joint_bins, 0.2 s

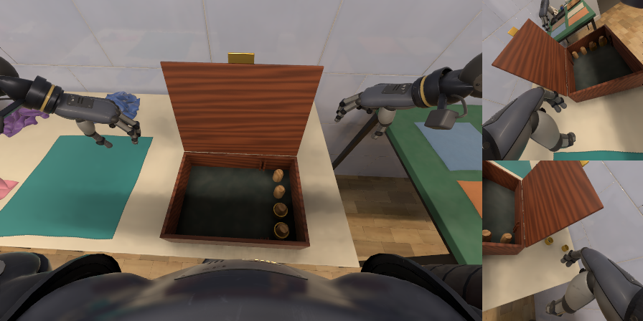R joints 92 86 -80 124 94 -62 -10, 447 -313 221, 11 -11 -99, 69 72 0, 82, tips 15 -1 125, 23 96 126, 6 96 126, -10 40 66, -22 39 60. L joints 48 84 -37 115 116 -75 -44, 408 318 203, 0 0 -100, -30 95 0, 49, tips 15 -14 125, 23 -79 125, 6 -78 125, -10 -40 66, -21 -39 60. Torso joints 657. Base. Head 0 57. Camera 119 0 555, 54 0 -84, 0 -100 0

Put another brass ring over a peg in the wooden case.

119 112 125 109 128 138 107 189 128 132 128 128 126 128 128 126 128 128 128 128 128 128 128 128 129 128 129 128 128 128 130 128 128 128 128 128 128 128 128 128 128 128 128 128 128 128 128 128 128 128 128 128
